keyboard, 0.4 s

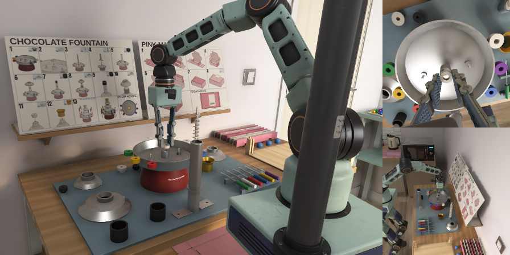R -68 354 999, 5 100 -6, 81 0 58, 25. Base. Camera 1358, 1 29 96, 100 -5 0

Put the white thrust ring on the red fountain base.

> a1 f10 w1 x25
